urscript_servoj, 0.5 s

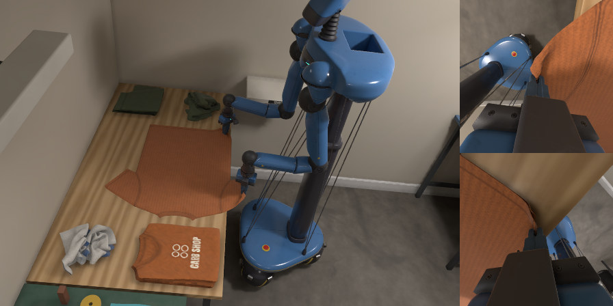R joints 7 -5 102 0 -97 38, 403 -256 34, 1 0 -100, -71 -71 -1, 5. L joints 1 -23 119 0 -96 76, 291 219 43, 0 0 -100, 97 -23 0, 5. Torso joints 757. Base. Camera 461 1571 1479, -4 -75 -66, -99 -3 10
servoj([0.1271, -0.0900, 1.7826, 0.0039, -1.6870, 0.6595]) # right
rq_move(243) # right
servoj([0.0165, -0.4059, 2.0736, 0.0021, -1.6681, 1.3259]) # left
rq_move(242) # left
set_torso([0.757])
set_base([0.000, 0.000, 0.0000])

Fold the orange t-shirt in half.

servoj([0.1376, -0.1683, 1.8658, 0.0030, -1.6946, 0.6486]) # right
rq_move(237) # right
servoj([0.0186, -0.4892, 2.1378, 0.0016, -1.6512, 1.3240]) # left
rq_move(237) # left
set_base([0.000, 0.000, 0.0002])
